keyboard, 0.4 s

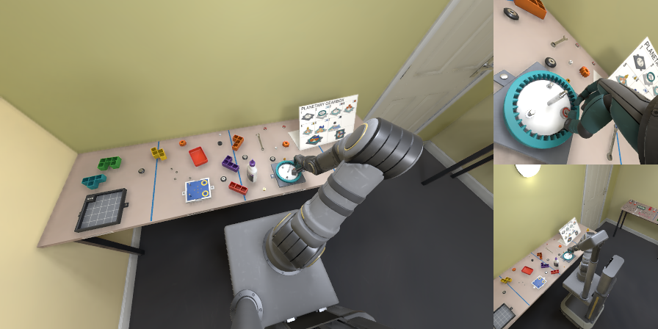R 243 681 449, -1 100 2, -6 -2 100, 6, tips 14 26 90, 15 53 91, 5 36 62. Base. Camera 715, 0 82 57, 100 0 0

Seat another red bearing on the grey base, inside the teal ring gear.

> a14 r78 w34 i10 e10 j4 thumb 0 -1 -1
